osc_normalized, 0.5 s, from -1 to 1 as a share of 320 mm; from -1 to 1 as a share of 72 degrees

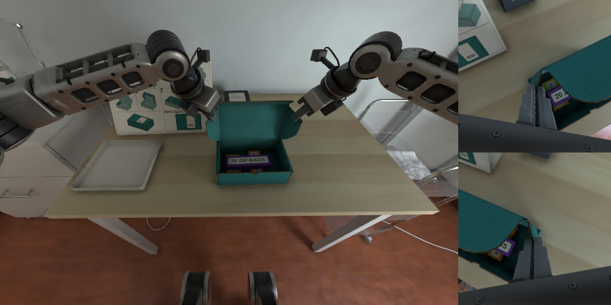R 519 -200 932, 39 27 -88, 62 -79 3, 2. L 514 51 932, 39 -26 -88, -59 -80 -3, 2. Base. Head 0 48. Camera 119 0 1215, 67 0 -74, 0 -100 0

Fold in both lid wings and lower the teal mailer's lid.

[-0.049, 0.054, -0.013, 0.039, -0.056, -0.448, 1.00, -0.046, -0.057, -0.012, -0.034, -0.058, 0.456, 1.00, 0.000, 0.000, 0.000, 0.000, 0.000]
